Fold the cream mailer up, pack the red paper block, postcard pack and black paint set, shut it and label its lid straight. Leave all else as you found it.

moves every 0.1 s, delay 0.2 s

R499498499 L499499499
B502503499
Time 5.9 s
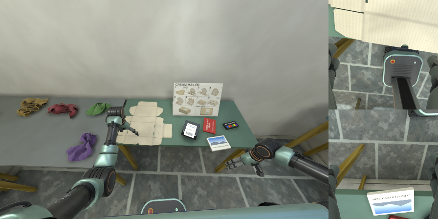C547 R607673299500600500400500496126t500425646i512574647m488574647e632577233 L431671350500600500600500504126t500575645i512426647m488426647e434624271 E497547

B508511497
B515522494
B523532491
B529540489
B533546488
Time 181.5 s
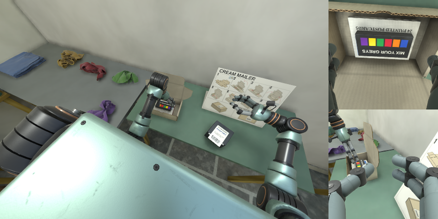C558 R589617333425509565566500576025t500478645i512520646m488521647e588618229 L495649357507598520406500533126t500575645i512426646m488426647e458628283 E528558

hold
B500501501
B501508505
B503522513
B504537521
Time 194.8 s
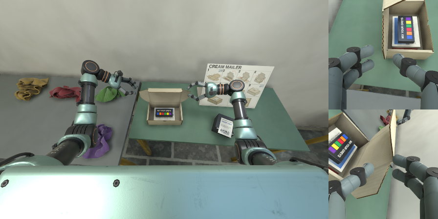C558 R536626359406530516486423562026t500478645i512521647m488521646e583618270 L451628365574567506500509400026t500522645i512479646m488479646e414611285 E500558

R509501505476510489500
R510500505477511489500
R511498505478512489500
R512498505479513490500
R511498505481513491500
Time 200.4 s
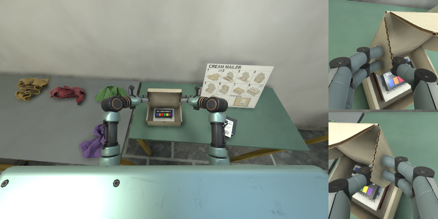C558 R525637354452560564588534534001t500487645i512506647m488506645e551631243 L470637355552559561585465461001t500509646i512492646m488491646e440631245 E500558

R493502498499501504500m500490495 L507503498
R494506493506498502500 L505507492506502498500
R494511486513497501500 L504512485513503498500
R494515481517497501500t500510495i500488495m500491497 L505516480517503498500
R494518481517497502500 L505519481517503498500
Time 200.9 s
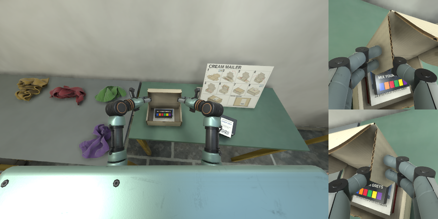C558 R524638352456557570588542522004t500487645i512508647m488510646e544630236 L472637353548556568587457474003t500509646i512490647m488487648e448630238 E500558

R495521485517497502500 L504521484517503498500
R496521489517497501500 L504521488517503499500
R497521490516497499500 L503522491516503501500
R497521492514497497500 L502521492514503502500t500489495i500513495m500515494
R498520494514497496500 L502519494514503503500
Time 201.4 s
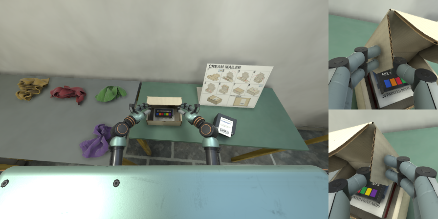C558 R523644344456530584588530536004t500488645i512509647m488510646e545627216 L472644345549529582586470460004t500509646i512489647m488487648e447628218 E500558

R499519496514497495500 L501518495514503504500
R500519497514497494500 L500517496514504505500
R500514498510498496500 L500513498510503505500
R499508500504498498500
hold
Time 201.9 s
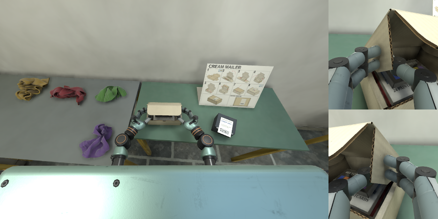C558 R524652340456509589589510544002t500489644i512508647m488509646e548626212 L472652341549508587587489452002t500508645i512489647m488488647e443627214 E500558

hold
Rt500507497i500489496
R498503500t500504499i500495499m500496499 L502501501500501500500
Rt500499500i500501500m500501500
R498503500t500498500i500502500m500502500
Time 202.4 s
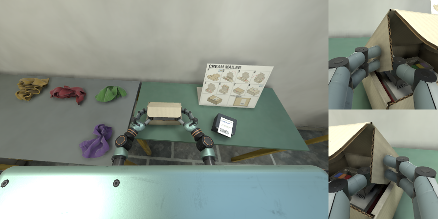C558 R524653340455506589589507545002t500489644i512508647m488509646e549627212 L471653341549506587587493451002t500508645i512489646m488489647e442627214 E500558

Rt500497500i500503500m500503500
R499502499t500496500i500503500m500503500 Lt500491496
R499501497t500494500i500508499m500507499
R500501491t500497500i500508499m500507499
R500501484t500498501i500507499m500507500
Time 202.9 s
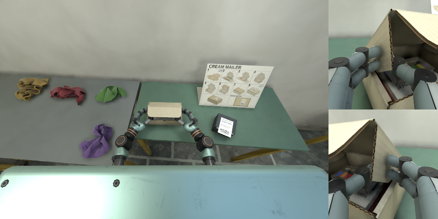C558 R524653339454506589589507545011t500485645i512513647m488513647e549626211 L471653340549505587587493451001t500508645i512490646m488489647e443627214 E500558

R499500478t500499501
R499499475i500499500
R500499475m500498500
R500499479
R500499488m500497500
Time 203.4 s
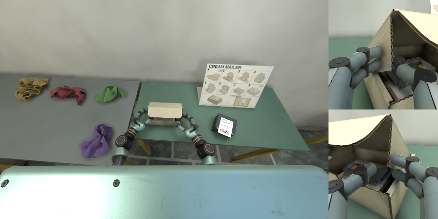C558 R523654328454507589589507545022t500481645i512520646m488521647e549623203 L472653341550505587587493451000t500508645i512492646m488489647e443627214 E500558

hold
Rm500499500
hold
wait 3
R500501500
hold
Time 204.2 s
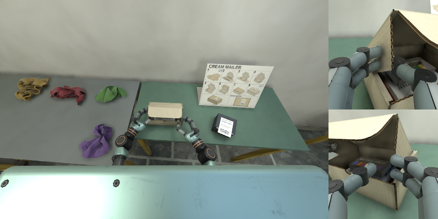C558 R523654324454506589589507545020t500481645i512518646m488518647e548621199 L472653341550506587587493451000t500508646i512492646m488489647e443627214 E500558

Lm500514494
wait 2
R513496496t500491500i500508500m500508500
R524491494501498500500t500487500i500513500m500513500
R516476501504491498500
R503461509508484497500 L501501499
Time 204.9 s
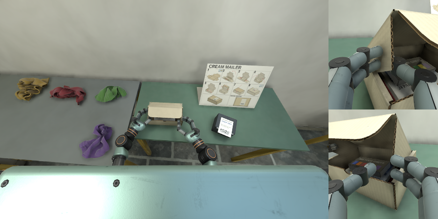C558 R526653324454506589589507545023t500480646i512519646m488519647e551621198 L472653341550505587587493451000t500508646i512492646m488490647e443627214 E500558

R493458513508480496500
R490461514507478494500
R491466513506477492500
R494475511504477490500t500498500
R500485509502478487500
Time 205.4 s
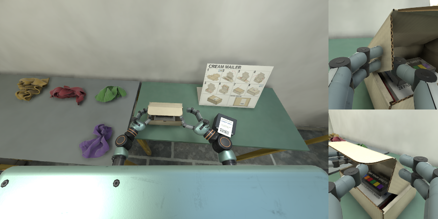C558 R526635327430501571571495570045t500469645i512531646m488531647e573623207 L472653341550505587587493451000t500508646i512492646m488490647e442627214 E500558

R506495508500480484500
R509506508498482482500 L500502499
R509514509497484482500t500501500
R496512508498490487500
R480506506t500502500
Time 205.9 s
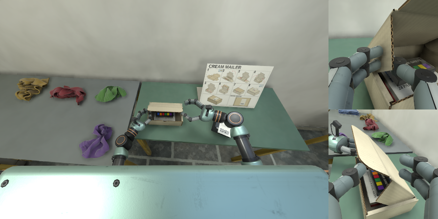C558 R527630332410522538534479592048t500466645i512531646m488531647e588624230 L471653341550506587587493451000t500509646i512492646m488490647e442627214 E500558

R472503504
R472502503
R478503503499500500500
R484505502498501500500
R491508501497501501500
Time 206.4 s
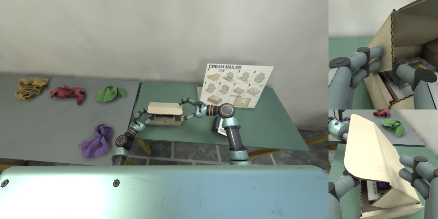C558 R519635335410533530523478595046t500468645i512531646m488531647e575629239 L472653341550506587587493451000t500509646i512492646m488490647e443627214 E500558

R497509500496502501500
R500505499497501501500 Li500508497
hold
hold
hold
